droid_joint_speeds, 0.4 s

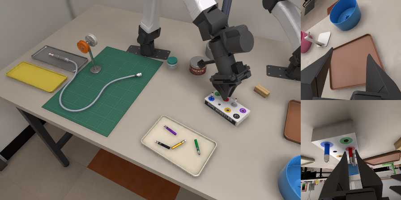R joints 59 14 111 20 91 1, 283 60 40, 32 48 -82, -84 55 0, 20. L joints -31 -70 164 35 65 116, 284 307 118, 82 -1 -57, -41 -70 -59, 75. Camera 839 13 602, -62 -26 -74, -32 95 -6

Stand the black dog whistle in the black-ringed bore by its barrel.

[0.00, -0.03, -0.08, 0.15, 0.00, 0.00, 0.74, 0.00, 0.00, 0.00, 0.00, 0.00, 0.00, 0.00]
